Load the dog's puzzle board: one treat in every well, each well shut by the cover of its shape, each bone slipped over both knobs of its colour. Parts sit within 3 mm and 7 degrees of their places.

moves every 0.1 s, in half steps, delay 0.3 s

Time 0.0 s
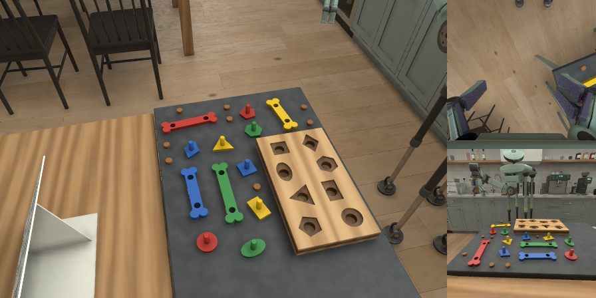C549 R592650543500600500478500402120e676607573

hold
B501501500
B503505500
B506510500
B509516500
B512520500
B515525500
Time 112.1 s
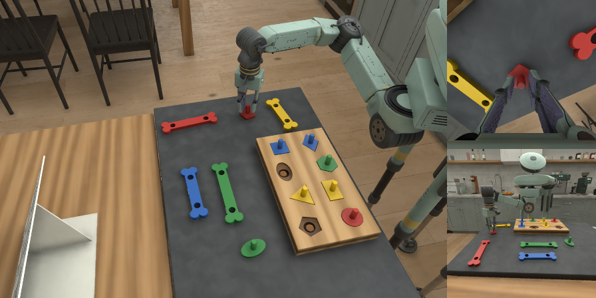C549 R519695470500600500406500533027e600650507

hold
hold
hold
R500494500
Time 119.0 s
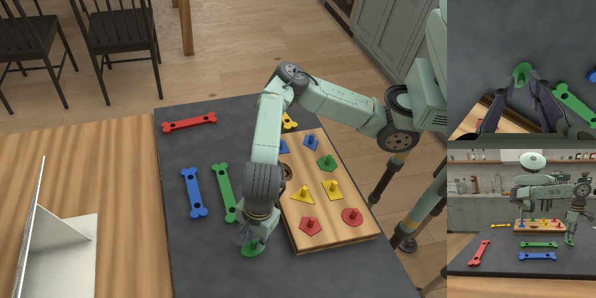C549 R517693344500600500421500562027e541641430

hold
R500500500500502500481
hold
hold
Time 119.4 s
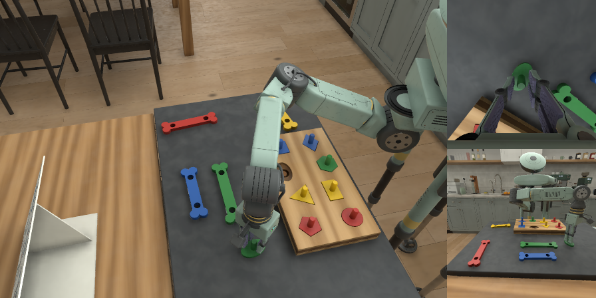C549 R517695344500600500421500562027e540643431

hold
hold
hold
R500496500500498500500
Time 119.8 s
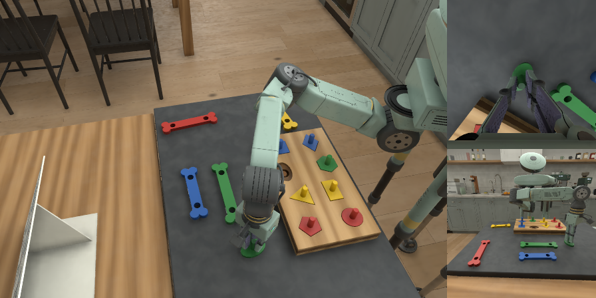C549 R517695344500600500422500562014e540643431

R501478502500490500500
R504460507500480500500
R509452519500472500500
R516454533500466500500
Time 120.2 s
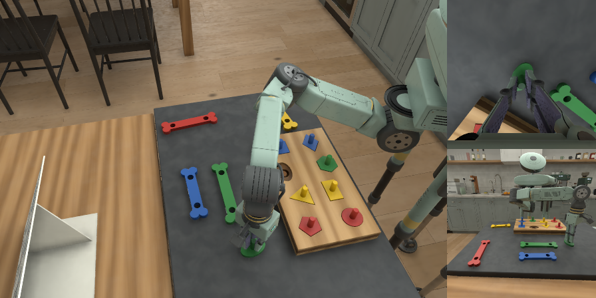C549 R517694344500600501421500561014e540642431

R520464547500464500500
R523478552501464498500
R526488557501464498500
R526496557501464498500
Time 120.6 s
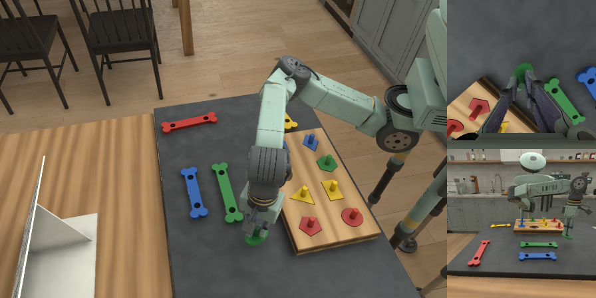C549 R520684350499600500409499542014e542639434

R526498557501464498500
R526500557502464501500
R527500559502464501500e510522555
R527500559501464498500
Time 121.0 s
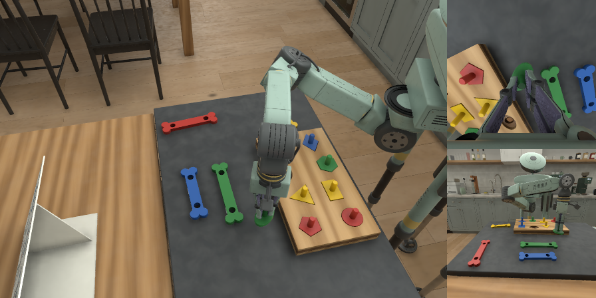C549 R525682362500600500401500516014e544640447

R526502557501464498500
R526502557502464499500
R526500559501464498500e531498552
R526500559501464498500e539492556
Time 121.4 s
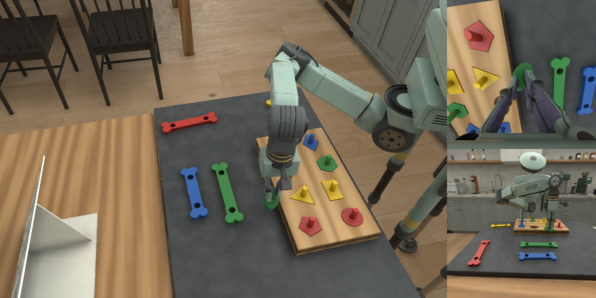C549 R531682375499600500401499488014e547644459

R526498557500466500500e537498554
R526500557500464500500e543496555
R526500557502466499500e540500550
R524502550502470499500e537502541
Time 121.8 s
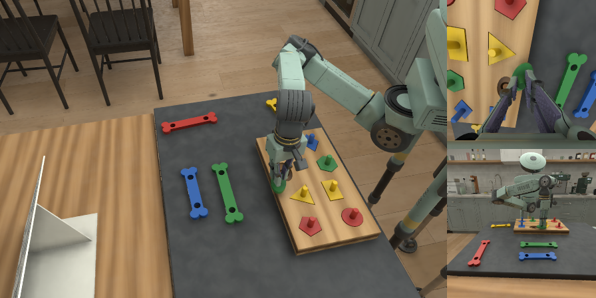C549 R537682388500600500408500461014e553646471

R513508528500482500500e528494526
R504512509e518486511
R500510500e508490502
R498506499
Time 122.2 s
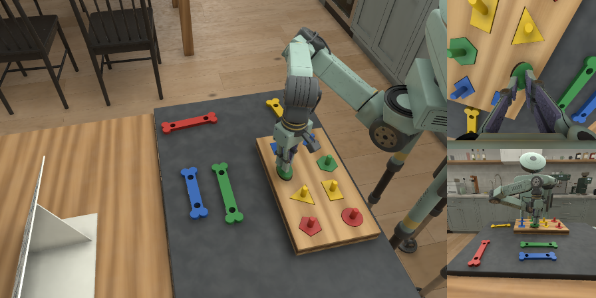C549 R542682399500600500420500441014e562646483

R500502500
hold
hold
hold
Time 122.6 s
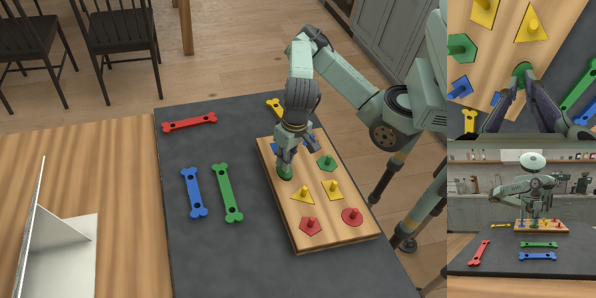C549 R542684399500600500420500440014e565645484

R500506500501496498500
R501512498
R499516498500498500500
R500516500
hold
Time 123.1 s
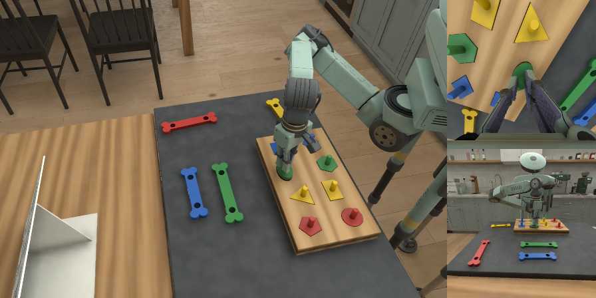C549 R543685399500600500421500439014e564645484

R500502500
hold
hold
R500502500500500500510
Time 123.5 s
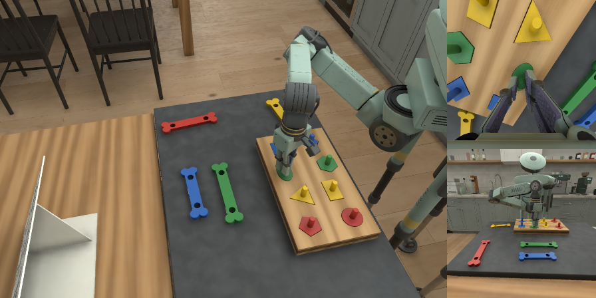C549 R543687399500600500421500438014e564646485

hold
hold
hold
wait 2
R498488499500500500518
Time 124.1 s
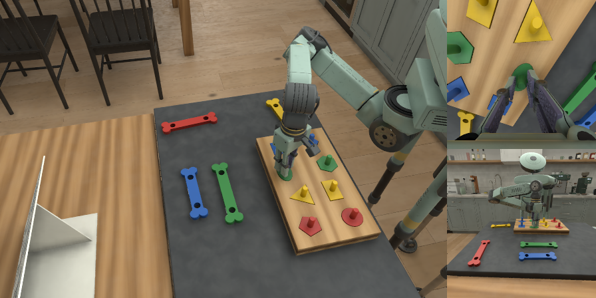C549 R543688399500600500421500438024e564647485

R498466499
R479458494500508500500
R444464485500518500500
R419478478500524500500
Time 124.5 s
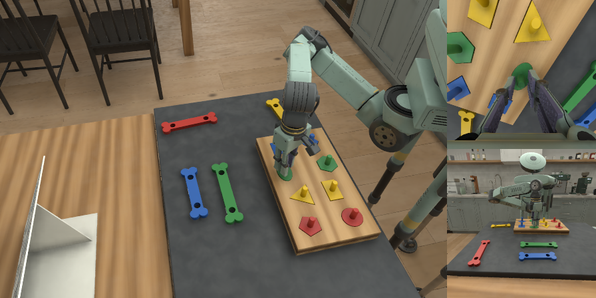C549 R542686399500600500421500438026e564646484

R412490474500524500500
R406496472501524502500
R405502474501526502500
R407510475499526502500
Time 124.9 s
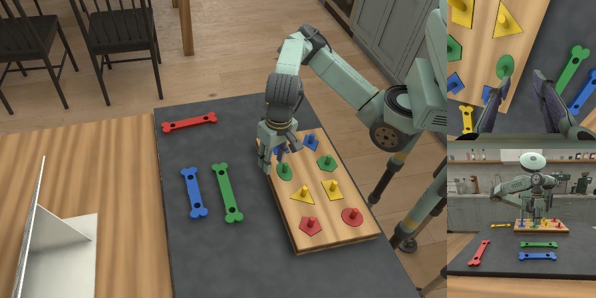C549 R530679396501600500414500449042e561641479

R409520475499526502500
R425530480499522502500
R454540487499516502500
R477536494499510502500
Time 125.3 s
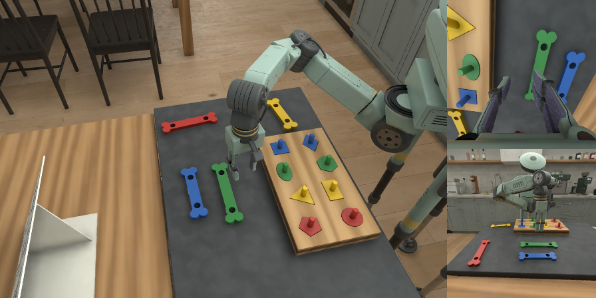C549 R509680390501600500406501467042e554640467

R490522497
R499510498499502502500
hold
R500500500
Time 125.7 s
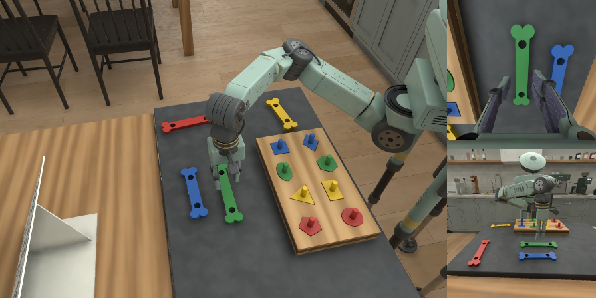C549 R500687387501600500403501477042e549643461

hold
hold
R500522500
R500544500
R499554502
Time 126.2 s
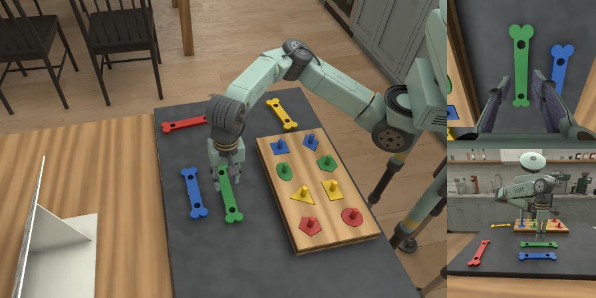C549 R500688387500600500403500477042e549643462

R500550500
R500534500
R500516500
hold
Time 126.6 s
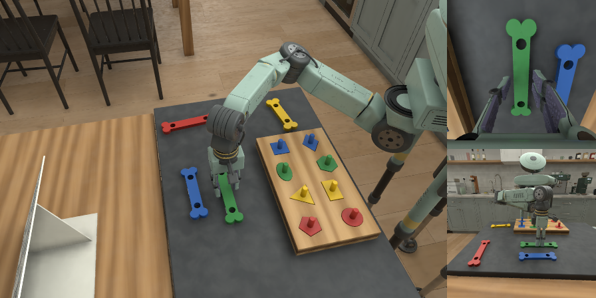C549 R500696387500600500403500477042e548647463

hold
R500500500500500500479
hold
hold
hold
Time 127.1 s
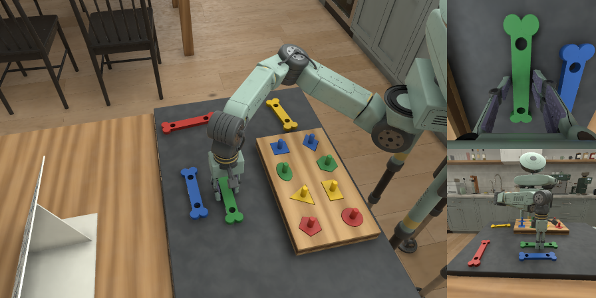C549 R500700387500600500403500477042e548649464

hold
hold
R500498500500498500500
R500480500500492500500
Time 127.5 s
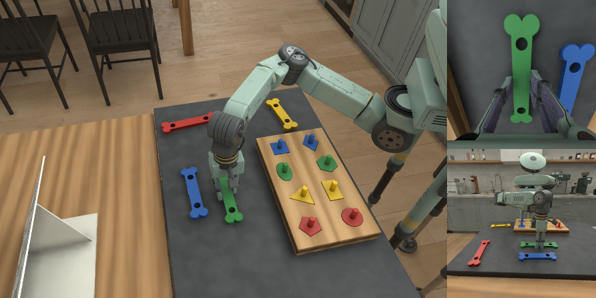C549 R500700387500600500403500477030e548649464

R502460501500484500500
R504446501500476500500
R508444502500468500500
R515446504500464500500
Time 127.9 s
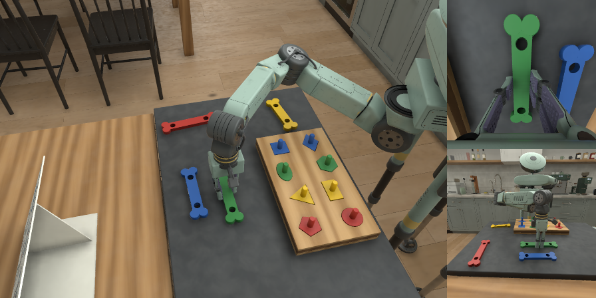C549 R500698387500600500403500475030e548648463

R525448507500464500500
R535458509500464500500
R544466512501464498500
R550478514502464499500
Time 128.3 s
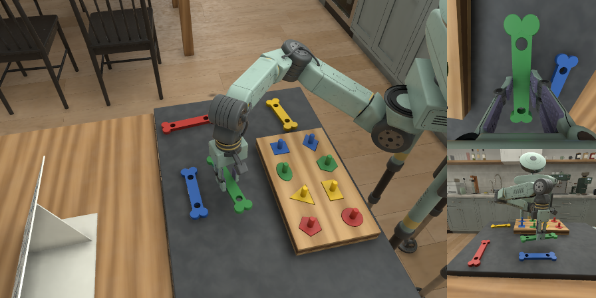C549 R502686388500600500411500454030e549644463

R554486515500464500500
R557494513501466498500
R556498515501466498500
R556500515501464498500
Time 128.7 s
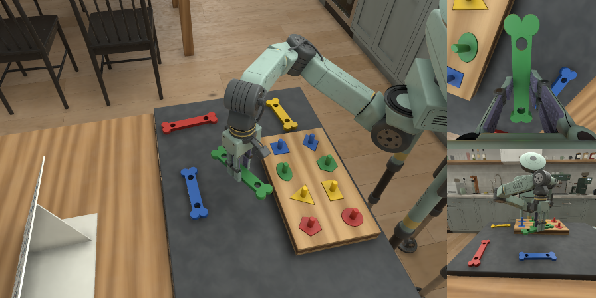C549 R511679390500600500427500431030e552642467

R556500515501464498500
R554500515501466498500e518502526
R554500515500466500500e530484527
R557500513500466500500e528488526
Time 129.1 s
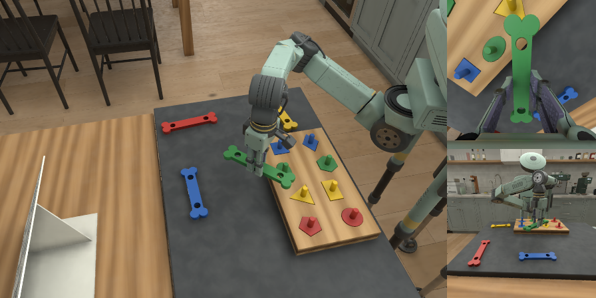C549 R524678394500600500449500414030e555645474

R557500513501464498500e517506523
R556500515501464498500e509516519
R556500515501464498500e521500522
R556500515501464498500e531488525
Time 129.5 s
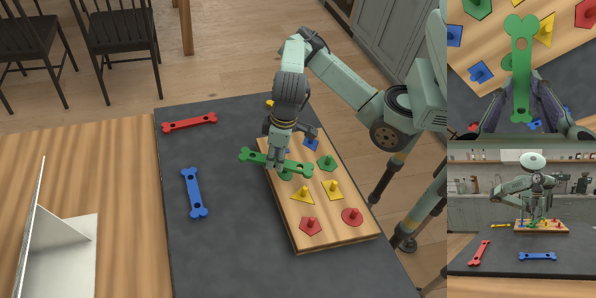C549 R536678397499600500473500404030e561643480

R558500514501464498500e523496521
R554500515501466498500e512512518
R546500513501470498500e516502517
R529506508501482498500e519492513
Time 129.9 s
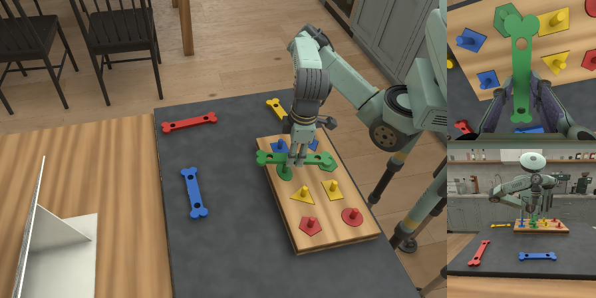C549 R549678400499600500500500400030e565644485

R510512503e516488509
R500512500e507496504
Re503498503
R498502499
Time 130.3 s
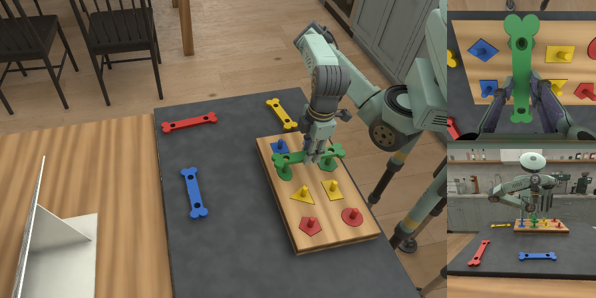C549 R559678403500600500522500402030e569644488

hold
R500500500
hold
hold
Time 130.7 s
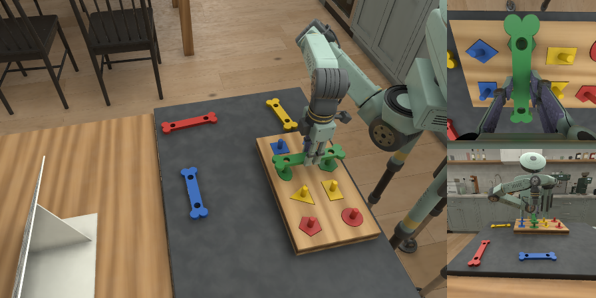C549 R558680403500600500521500402030e570643489

hold
R500504500
R501510498
R501514498
R502518501
R502528501
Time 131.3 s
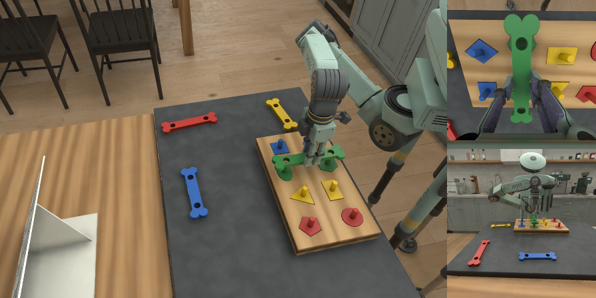C549 R558681403500600501521500402030e570643489

R500538500
R500532500
R500520500
hold
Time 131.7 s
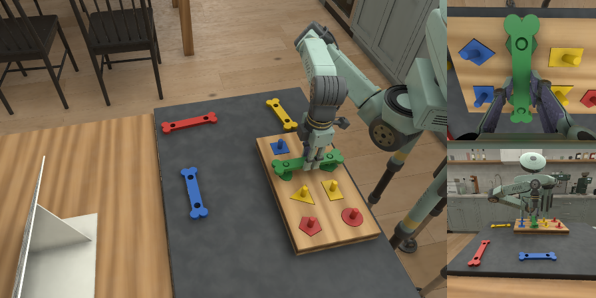C549 R559686403500600500521500402030e570645489

R500502500
hold
hold
R500502500500500500510
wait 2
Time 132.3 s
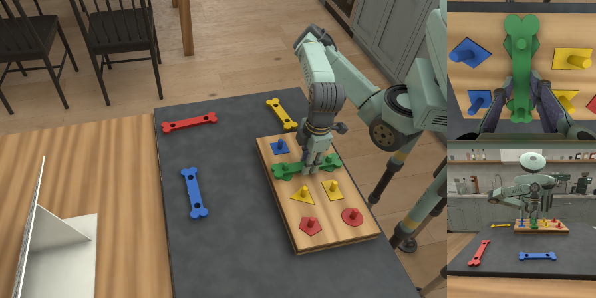C549 R559690403500600500521500402030e569647490

hold
hold
hold
R499488502500504500500
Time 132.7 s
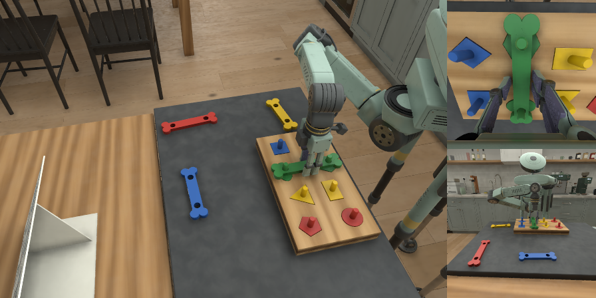C549 R559690403500600501521500402040e569648490

R499468504500512500500
R498456516500522500500
R495456534500530500500
R492466552500534500500
R490478559500536500500e560496537
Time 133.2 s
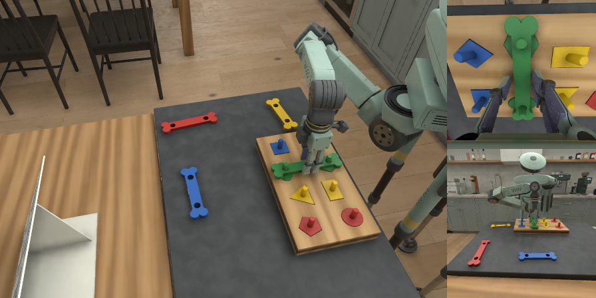C549 R559687403500600500517500402040e570646490

R489488563500536500500e562502538
R491496564500536500500e559508535
R490500566500536500500e560512533
R491500564502534501500e557510528
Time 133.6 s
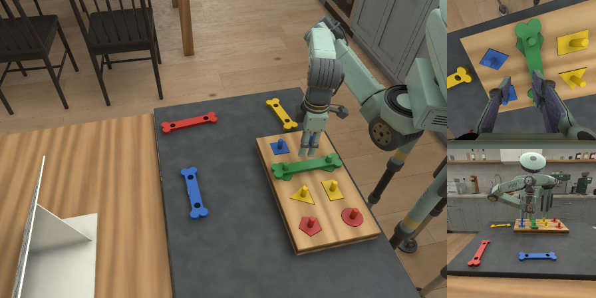C549 R557679413500600500492500400040e581643496

R491500564502536501500e558504522
R489500563500536500500e572488517
R489500565500534500500e578476511
R490500566502536501500e568484508
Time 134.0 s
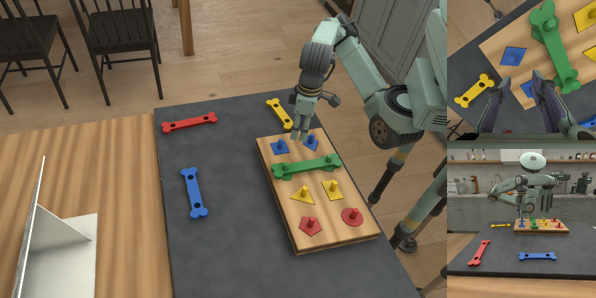C549 R555679427500600500466500406040e594646504

R491500564502536501500e552498508
R490500566500536500500e545506508
R490500566500536500500e542506507
R491502564502534501500e538502504
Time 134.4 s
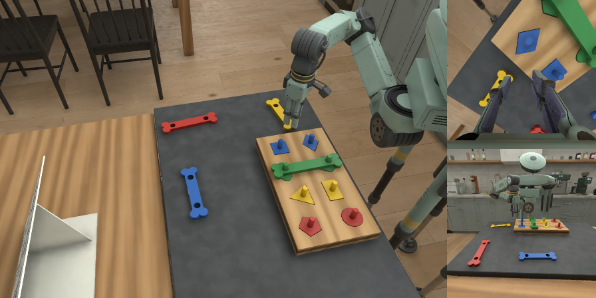C549 R553679441500600500442500419040e609643507

R489508563502536501500e537500502
R490516559500534500500
R492526554500534500500
R496538538502530501500
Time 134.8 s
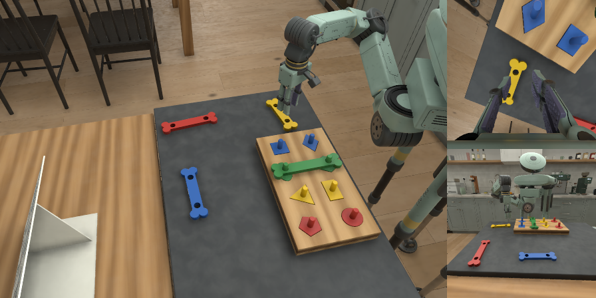C549 R550679456500600500422500438040e619644509

R496534524502522501500
R497520510
R499508502
hold
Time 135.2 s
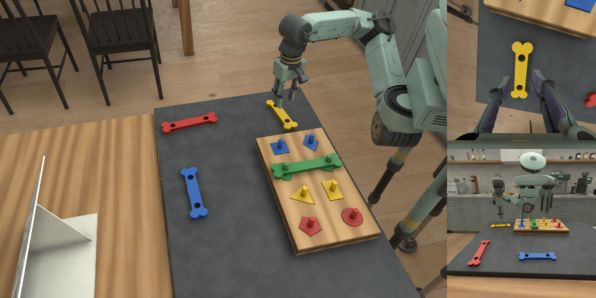C549 R549685467500600500409500459040e625647509

hold
R501522498
R501544498
R500554500
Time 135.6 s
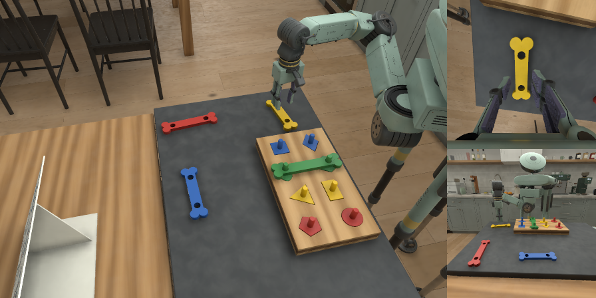C549 R549687468500600500407500463040e626648510

R500550500
R500534500
R500516500
R500504500
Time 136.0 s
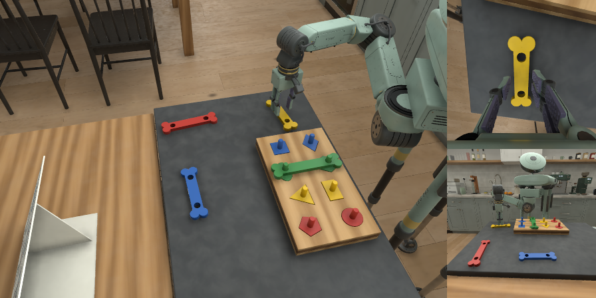C549 R549695468500600500407500463040e626651511

hold
R500500500500500500481
hold
hold
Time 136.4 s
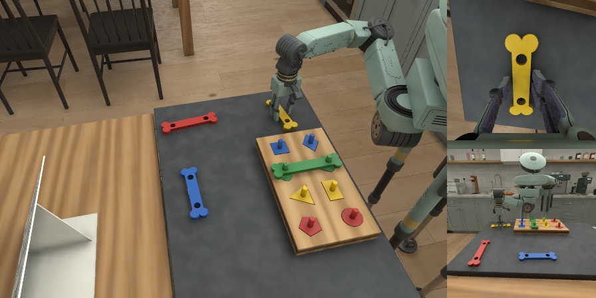C549 R549700468500600500407500463040e626654511

hold
hold
hold
R500496500
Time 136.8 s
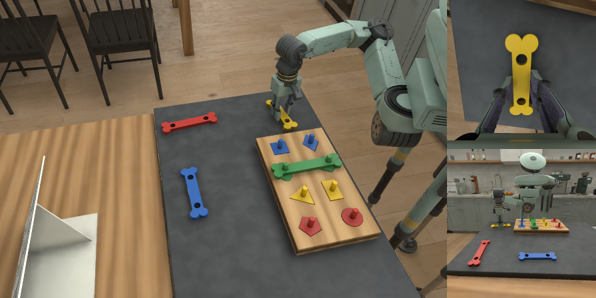C549 R549700468500600500407500463031e626654511

R500474500500492500500
R501450498500482500500
R503430488500474500500
R505422474500468500500e482466489
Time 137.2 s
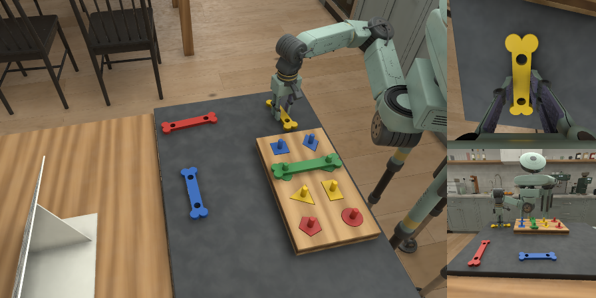C549 R549699468500600500407500462030e626654511

R506430454500466500500
R510450434501464498500
R514470419501464498500
R515486413500464500500
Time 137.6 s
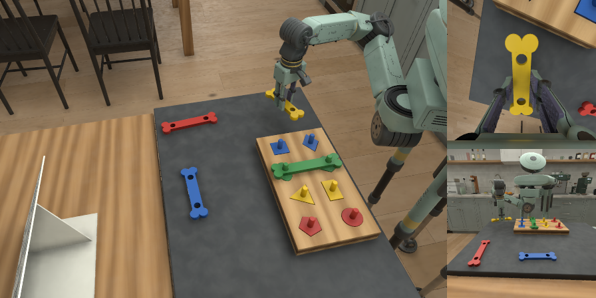C549 R549684464500600500417500444030e624648510

R516496409498464499500
R514500409498464499500e444482485
R514502411498464499500e441478480
R514502411498464499500e436480476
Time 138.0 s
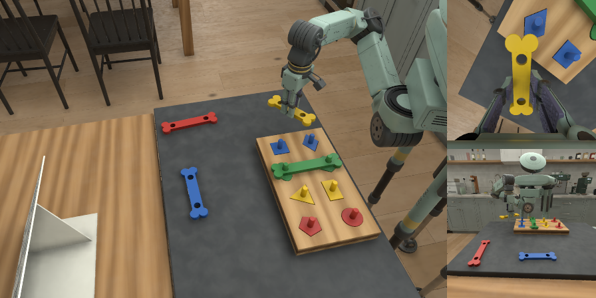C549 R552678447499600501436500423030e615644508

R514500411498464499500e432480469
R514500411498466499500e431478465
R516500411498466499500e430478458
R516500411498464499500e411496453
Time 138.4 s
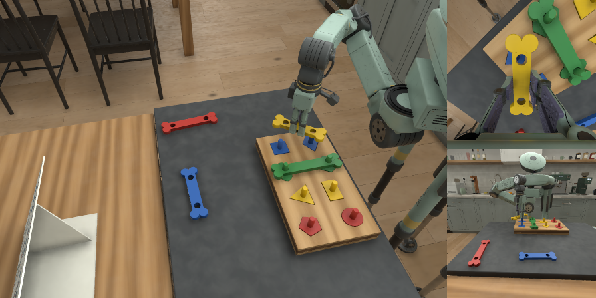C549 R556678427500600501459501409030e601639503

R514500411498464499500e401508446
R514500411498464499500e411496437
R514500411500466500500e412500428
R513500412500466500500e409510422
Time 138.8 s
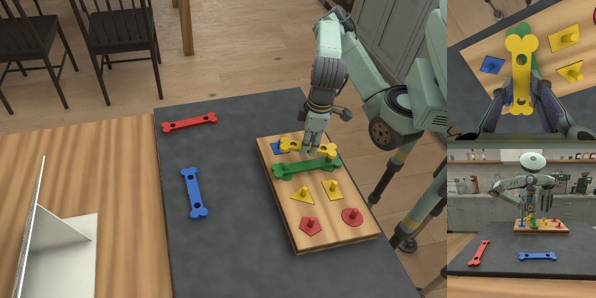C549 R559678407500600500485500401030e584635494

R513502423498468499500
R511500435498474501500
R507506460498484501500
R502512486
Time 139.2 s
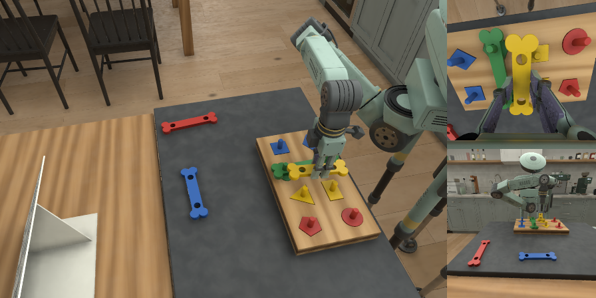C549 R562678388501600501512501401030e564635478

R500512500
R499506502
hold
hold
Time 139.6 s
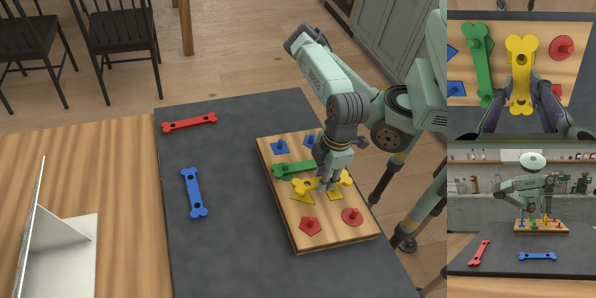C549 R563680380500600500522500402030e558635469

R499506502
R499510502
R500514500
R500518500
R500530500
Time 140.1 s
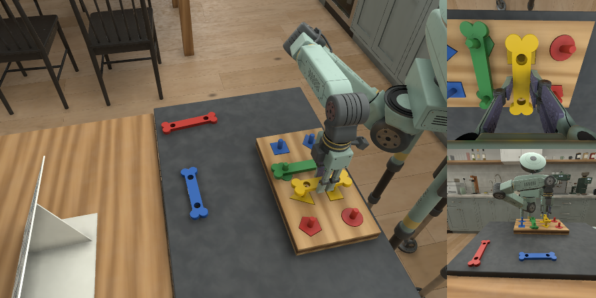C549 R563681381500600500522500402030e558636470

R500538500
R500532500
R500520500
hold
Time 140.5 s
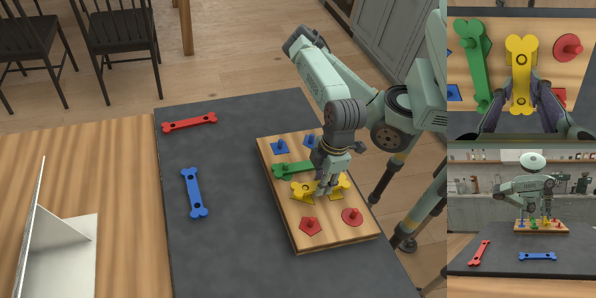C549 R563685381500600500521500402030e557637470

hold
R500502500500500500510
R500502500500500500509
hold
